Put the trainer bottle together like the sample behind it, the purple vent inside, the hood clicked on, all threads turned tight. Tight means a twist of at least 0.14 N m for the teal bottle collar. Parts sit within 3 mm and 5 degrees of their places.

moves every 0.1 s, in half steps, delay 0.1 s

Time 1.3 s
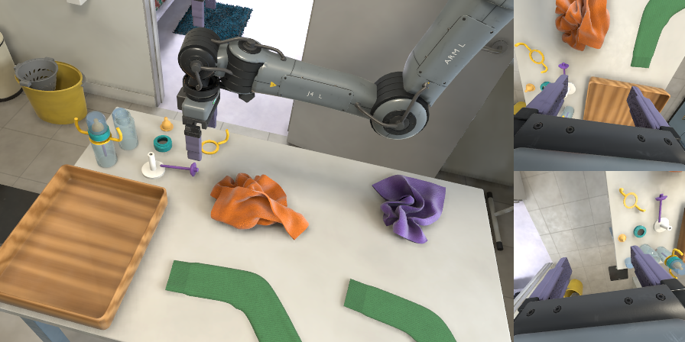C549 R478644509500600500478500402094e568598508 L486660405500600500478500402094e574614390

hold
B500499502
B500498509
B501496518
B501493527
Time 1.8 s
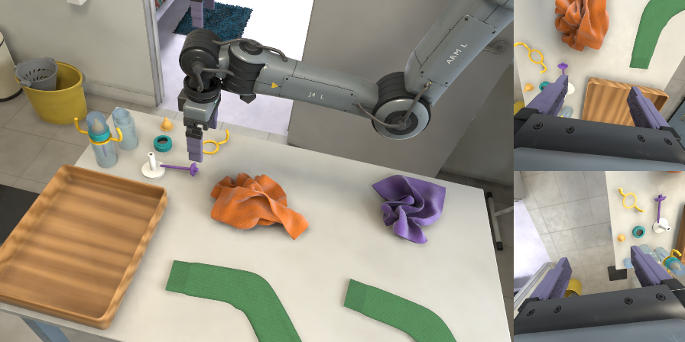C549 R476644506500600500481500402094e566598508 L487660402500600500481500402094e576614389

B502491535
B502489543
B502488551
B503486558
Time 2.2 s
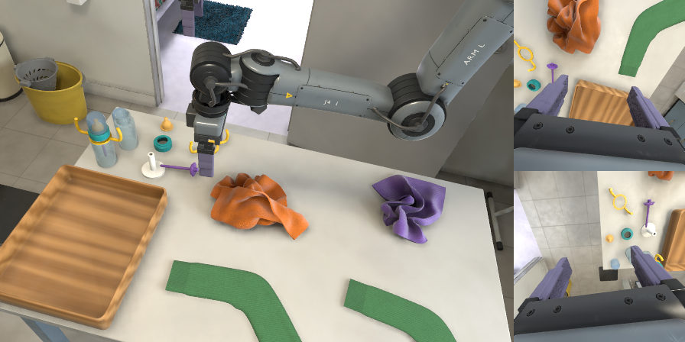C549 R470644492500600500493500400094e559598505 L494660390500600500493500400094e584614389

B503485563
B503483568
B504482573
B504481576
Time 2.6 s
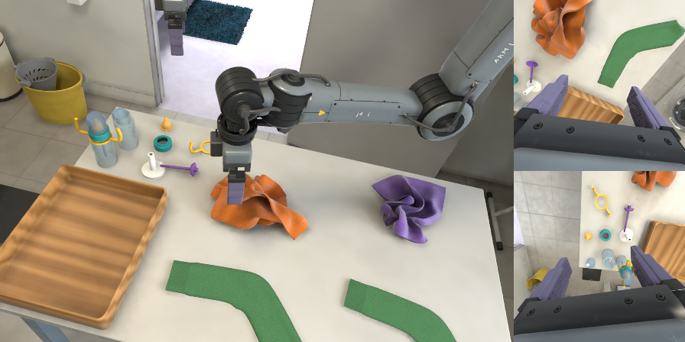C549 R463645468500600500514500401094e547598500 L508660374500600500514500401094e596614392

B504481579
B504481580
B505481580
B505480580
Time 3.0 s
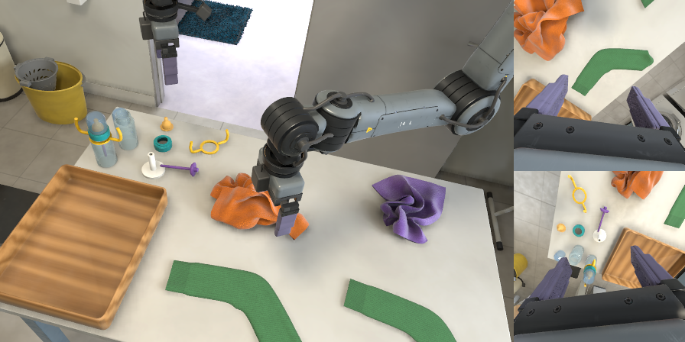C549 R462644439500600500538500408094e536598490 L528660358500600500538500408094e609614397

B504481578
B504482575
B504483571
B503483567
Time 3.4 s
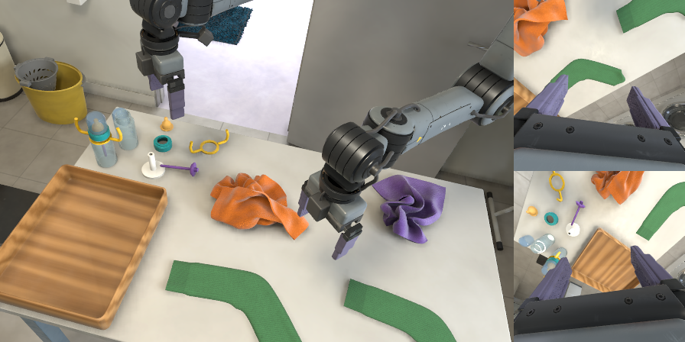C549 R467644411500600500559500419094e527598479 L550660348500600500559500419094e620614405

B503485562
B503486556
B502488549
B501490541
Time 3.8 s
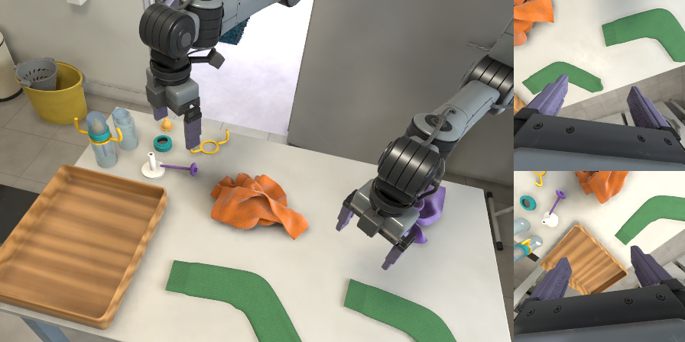C549 R476644392500600500572500430094e523598469 L568659345500600500572500430094e627614413

B501492533
B501494525
B501496516
B501498507
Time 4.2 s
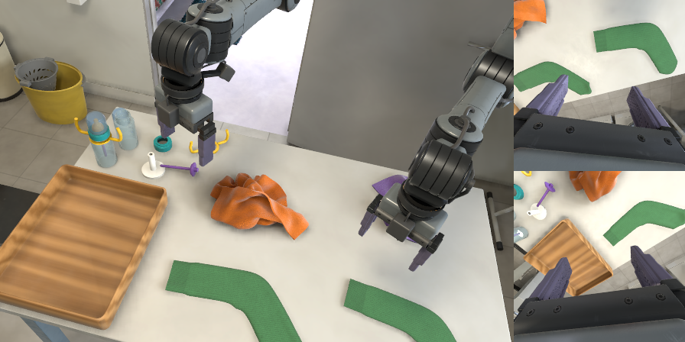C549 R481644384500600500577500436094e522598464 L577660344500600500577500436094e630614417

hold
hold
hold
hold
hold
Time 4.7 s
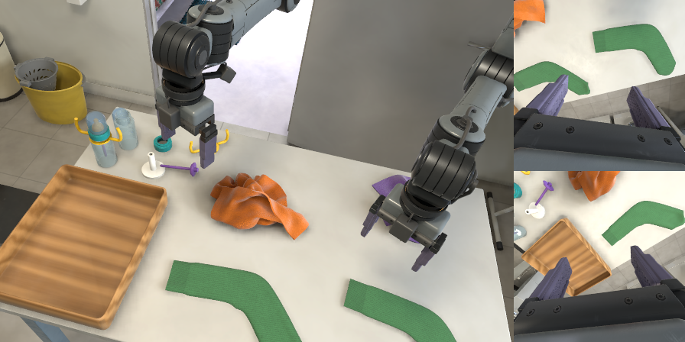C549 R481644384500600500577500437094e521598464 L577660344500600500577500437094e630614417

R496502502499498502500
R485506505499490506500
R470512512500476512500
R454516519499462518500
R442522526499450525500
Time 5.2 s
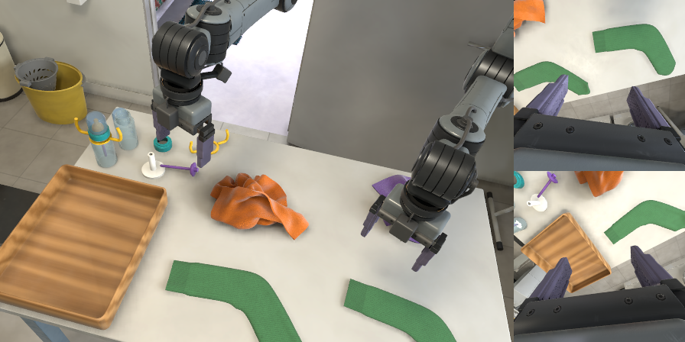C549 R476646385493600499585505447094e518600468 L577660344500600500577500437094e630614417

R438526533501436529500
R436528537507422532500
R442534542512410535500
R451538550517398534500e459512588
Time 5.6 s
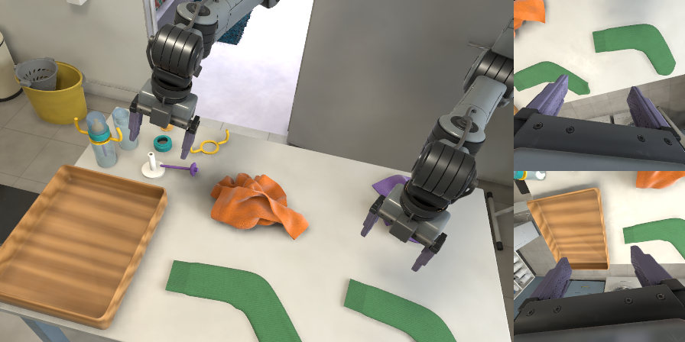C549 R462652393473596493596527498094e509603482 L577660344500600500577500437094e630614417

R470546559524390530500e463508594
R489552566529384526500e458500598
R507560579533380522500e457492600
R526566593537380515500e461484600
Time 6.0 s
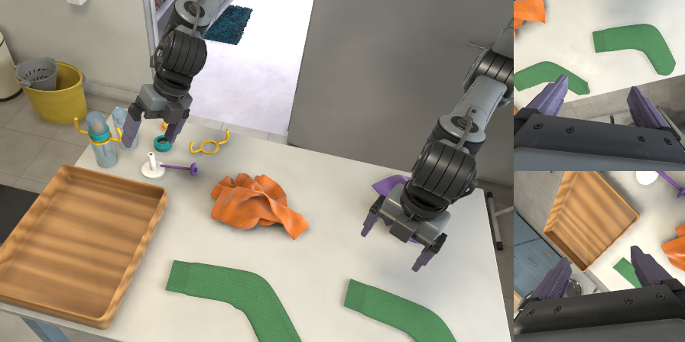C549 R457663406462591482555538575094e500603504 L577660344500600500577500437094e630614417

R545568608539382509500e464476595
R556566622538386502500e467470590
R561562632538394495500e471466580
R564552636537404489500e474464571
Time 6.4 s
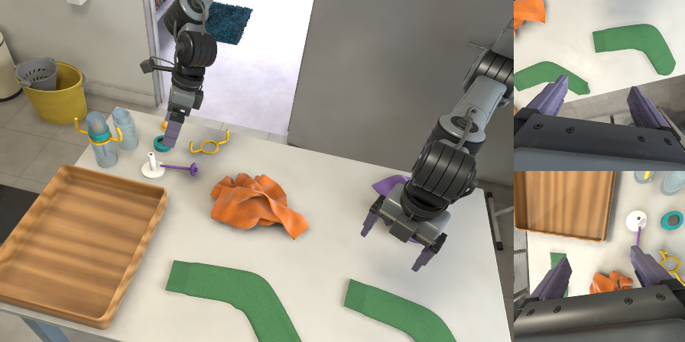C549 R467678432475595481471512595094e493596524 L577660344500600500577500437094e630614417

R560540634532418486500e478464561
R552530624526432483500e484468551
R543520607522444483500
R534510580517458487500
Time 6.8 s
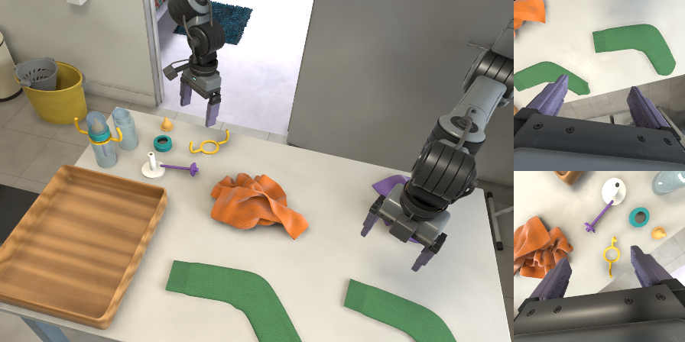C549 R480686460494600493422499563094e489589537 L577660344500600500577500437094e630614417

R520506552512476491500
R508502521505490496500
R502500504
hold
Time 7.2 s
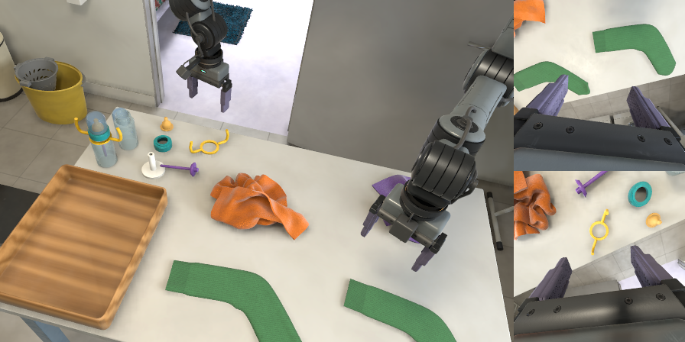C549 R484687470500600500413500549094e488587539 L577660344500600500577500437094e630614417

R498500499
hold
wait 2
R500508500e501510498 L500508500e500508500
R500520500e501522498 L500522500e500522500
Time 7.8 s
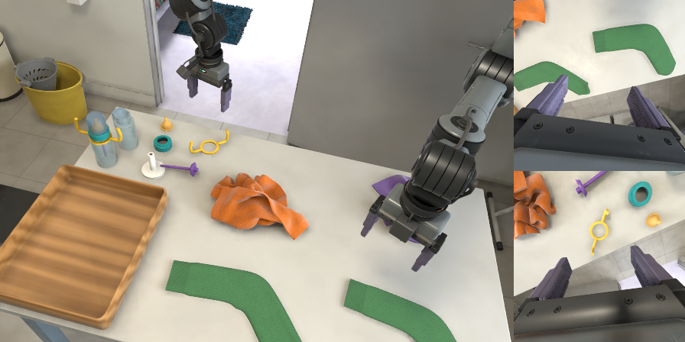C549 R484687470500600500413500549094e488587539 L577660344500600500577500437094e630614417

R500534500e501536498 L500534500e500534500
R500546500e501542498 L500544500e500540500
R501552498e502544497 L500552500e499542502
R501546498e501542498 L502548501e499542502
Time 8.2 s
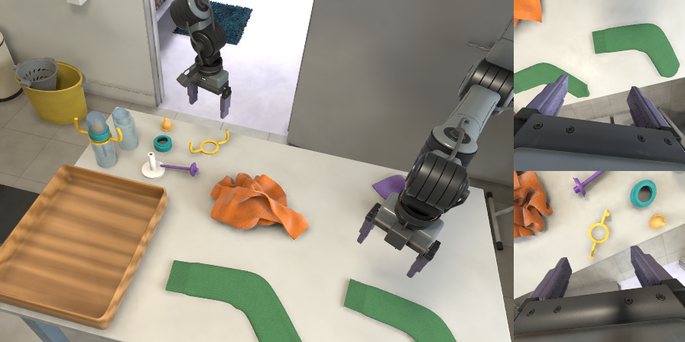C549 R484696470500600500413500549094e488596538 L577668344500600500577500437094e630622417

R500542500e501542498 L500542500e500540500
R499540502e500540500 L498538499e500540500
R500538500e500540500 L500538500e500540500
R500538500e500540500 L500538500e500540500
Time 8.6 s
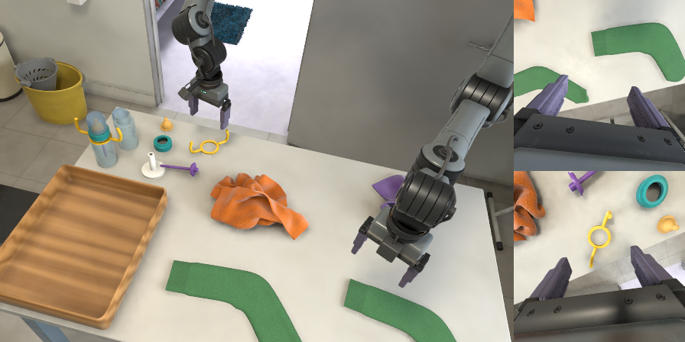C549 R484705470500600500413500549094e488605538 L577678344500600500577500437094e630631417

R500538500e500540500 L500538500e500540500
R500540500e498540499 L500538500e500540500
R500538500e498540499 L500536500e501540498
R500528500e496536502 L500528500e501540498
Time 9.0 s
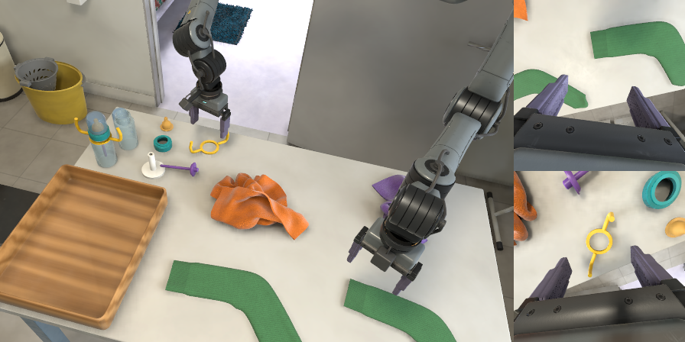C549 R484714470500600500413500549094e488614538 L577687344500600500577500437094e630640417

R499514502e496522502 L500514500e501526498
hold
hold
hold
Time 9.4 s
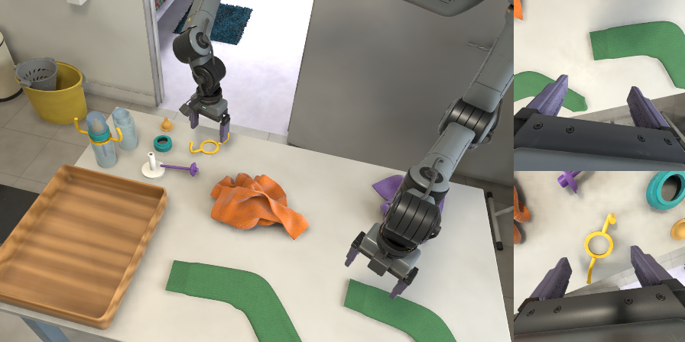C549 R484717470500600500413500549094e488617539 L577689344500600500577500437094e630644417

hold
R501524498500500500480
R503548499
R504556500500498500500
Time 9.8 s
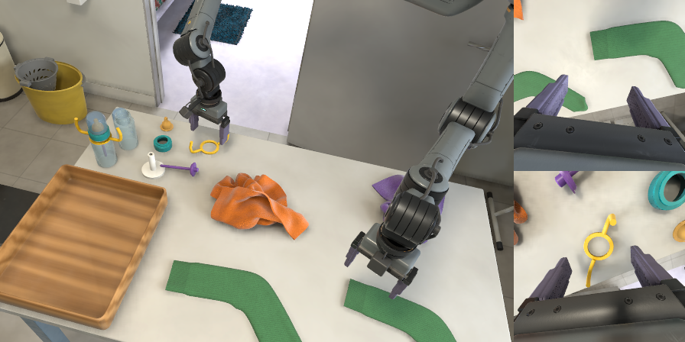C549 R484722470500600500413500549094e489619537 L577689344500600500577500437094e630644417

R500552500
R498542499500500500500
R500532500
R502516501
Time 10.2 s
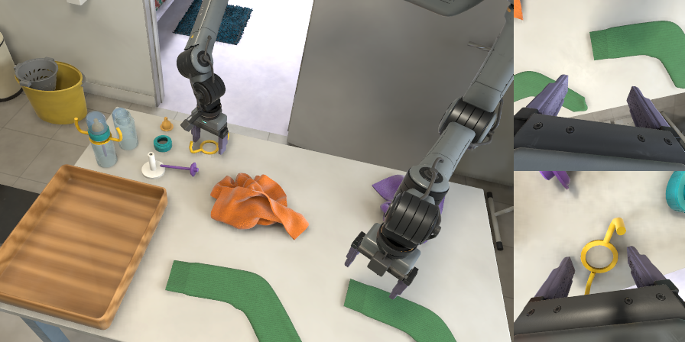C549 R484732470500600500413500549074e491622534 L577689344500600500577500437094e630644417

R500504500
hold
R500500500500500500481
hold
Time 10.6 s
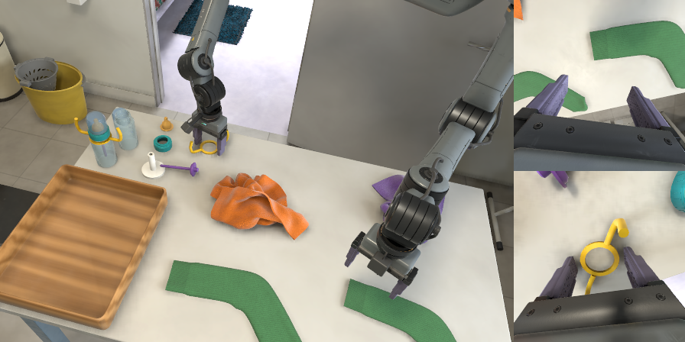C549 R484732470500600500413500549060e491622534 L577689344500600500577500437094e630644417

hold
R500500500500500500493
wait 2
R497464501500508500500
R495426501500516500500
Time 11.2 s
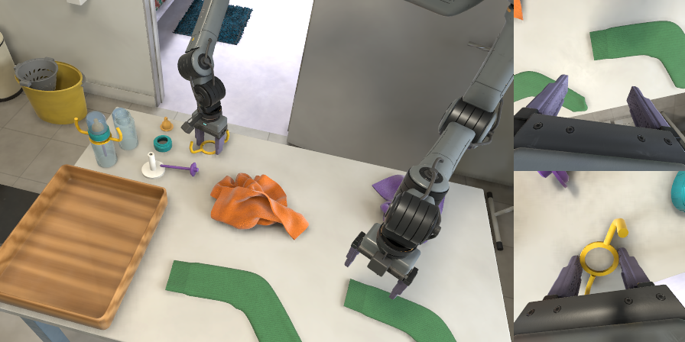C549 R484729470500600500414500551059e491621535 L577689344500600500577500437094e630644417

R481410500500520500500
R469410498501524498500
R453422497501528498500
R441438497500530500500
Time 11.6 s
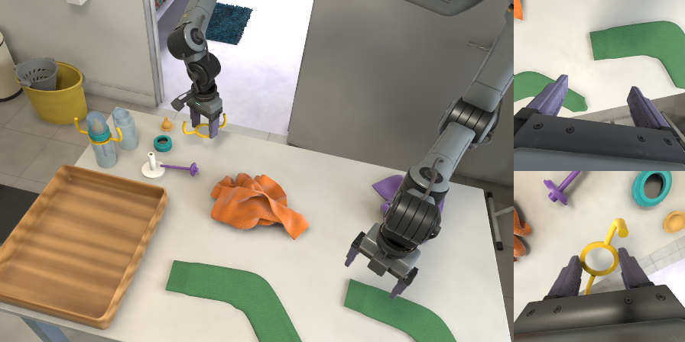C549 R477710470500600500424500565059e486615539 L577689344500600500577500437094e630644417

R431454499500530500500e486488492
R422464498500532500500e479482485
R411472496500532500500e469474477
R403474496500530500500e469476470
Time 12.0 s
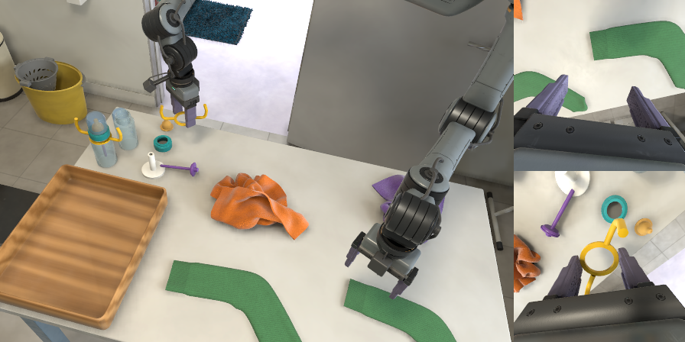C549 R460702469500600500442500582059e481610536 L577689344500600500577500437094e630644417

R402478497500528500500e469474465
R402480497500526500500e472478460
R400478496500528500500
R404478497502528501500
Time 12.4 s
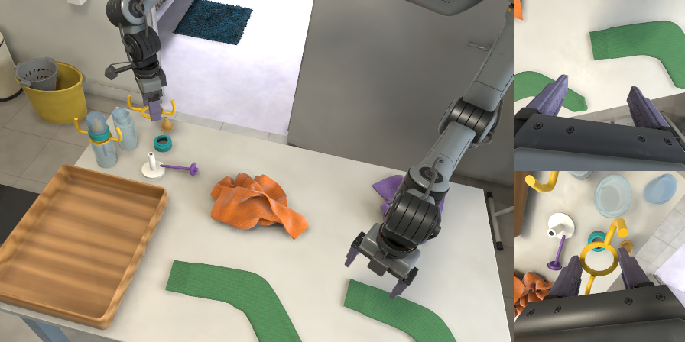C549 R438697468501600500461501592059e475606527 L577690344500600500577500437094e630644417

R420482497502526501500
R438490498499522502500
R456512499499518502500
R472528500502514501500
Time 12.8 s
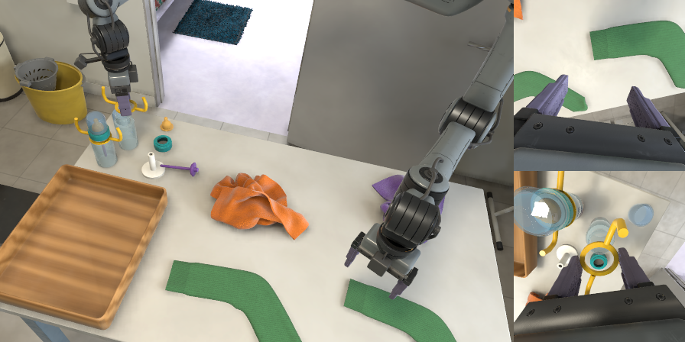C549 R424695468501600500478501598059e472604518 L577690344500600500577500437094e630644417

R487522499
hold
hold
hold
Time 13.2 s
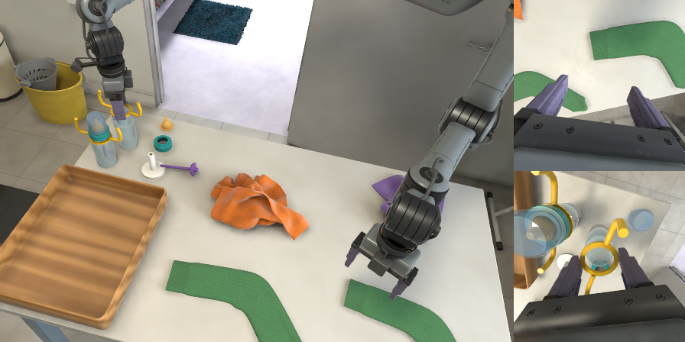C549 R422698468500600500481500598059e472604515 L577690344500600500577500437094e630644417

R500508500
R500518500
R502528501
R500532500
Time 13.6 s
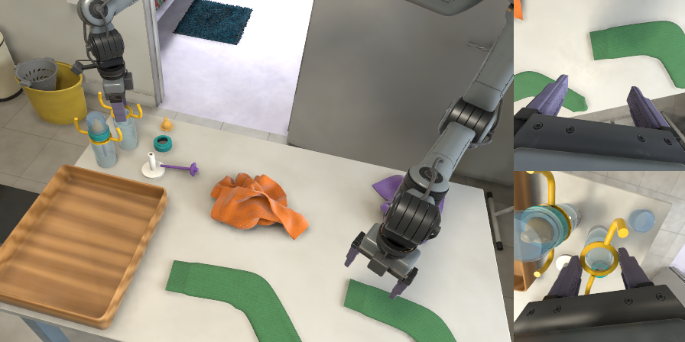C549 R422702468500600500481500598059e473605513 L577689344500600500577500437094e630644417

R500530500
R500524500499500502513
R500514500
hold
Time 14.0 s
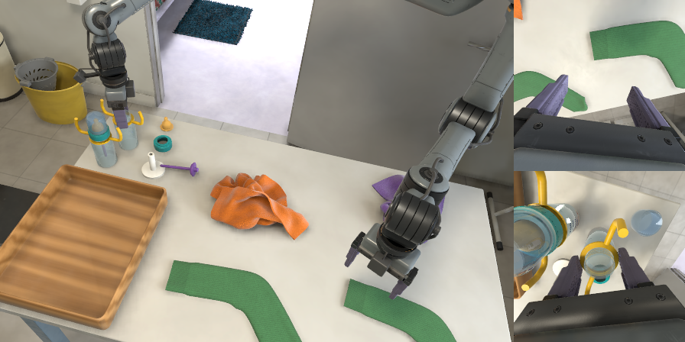C549 R422707468500600500481500598059e474607511 L577690344500600500577500437094e630644417

hold
hold
hold
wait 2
R500462500
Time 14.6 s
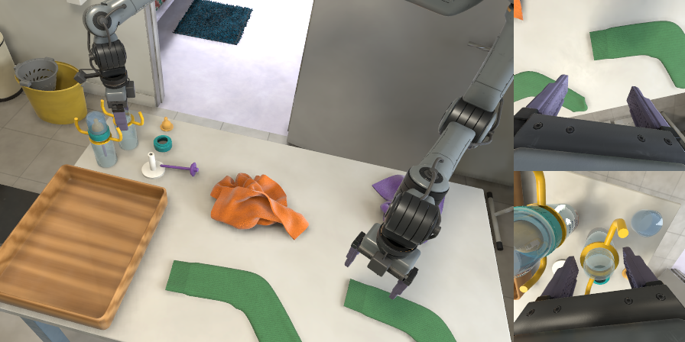C549 R422707468500600500481500598072e474607511 L577690344500600500577500437094e630644417

R503426499498502499460
R510412494497506501460
R524420487495508504460
R548454475491512507460e501488557
